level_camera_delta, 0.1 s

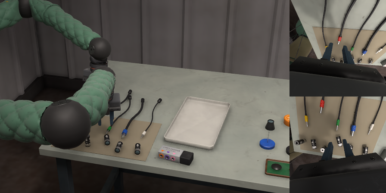R -155 957 1493, -3 97 24, 99 0 10, 32. L -203 960 1652, -10 97 -22, 90 0 -43, 32. Camera 1847, -1 50 87, 100 1 0

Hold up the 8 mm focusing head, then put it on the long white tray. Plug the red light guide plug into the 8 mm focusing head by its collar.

R496529503501496500500 L498527497499497501500
